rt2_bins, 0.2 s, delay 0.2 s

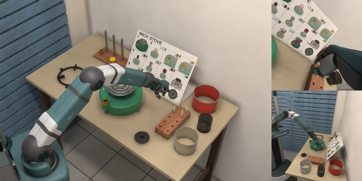R 756 152 146, 5 1 -100, 98 19 5, 7, tips 15 31 124, 15 63 126, 7 43 74. Base. Camera -6 -870 1427, 36 61 -70, 86 -51 0

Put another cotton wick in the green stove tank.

0 139 114 124 128 128 123 236 128 128 128 128 128 128 128 128 128 128 128 128
